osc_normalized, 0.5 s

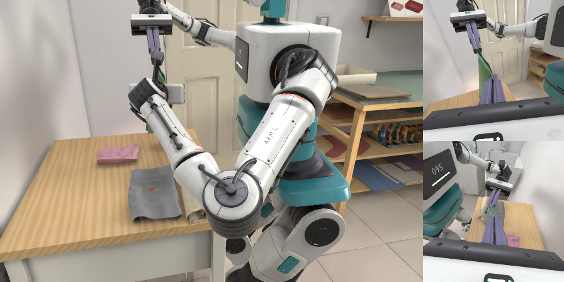R 384 -118 1110, -11 76 -64, 99 14 0, 2. L 352 -39 1033, -9 -97 -22, -100 9 0, 3. Base. Camera 292 841 1270, -7 -91 -41, -100 8 0

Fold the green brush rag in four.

[0.014, -0.089, -0.053, 0.032, 0.003, -0.002, 1.00, 0.026, -0.016, 0.029, 0.285, -0.017, 0.098, 0.92, 0.000, 0.000, 0.000]
